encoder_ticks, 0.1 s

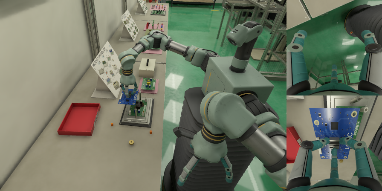R joints 104 39 -105 96 -110 99 65, 521 -212 140, 0 1 -100, -76 65 1, 25, tips 0 -22 146, 19 12 146, -15 9 145. L joints 148 77 -113 122 -119 147 -101, 299 397 311, 0 0 -100, 0 -100 0, 142, tips 0 82 147, 71 -41 147, -71 -41 147. Torso joints 357. Base. Camera 504 694 823, -7 -79 -61, -100 7 1
3231,2491,853,3140,796,3179,2788,25,0,-22,146,19,12,146,-15,9,145,3737,2922,766,3431,690,3719,898,142,0,82,147,71,-41,147,-71,-41,147,357,0,0,2048

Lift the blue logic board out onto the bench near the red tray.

3201,2413,840,2930,813,3170,2659,10,0,-6,138,1,-1,135,0,0,136,3739,2923,766,3432,689,3720,897,142,0,82,147,71,-41,147,-71,-41,147,357,0,0,2048
